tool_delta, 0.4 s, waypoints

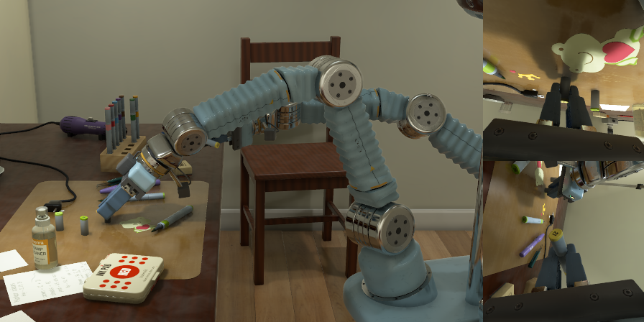R -91 436 1516, -87 18 -45, -2 -94 -34, 14. L -266 527 1322, -71 71 -3, 4 0 -100, 15. Camera 555, 0 31 95, 100 0 0

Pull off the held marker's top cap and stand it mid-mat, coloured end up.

R500500501500500500486 L500500500500500500485
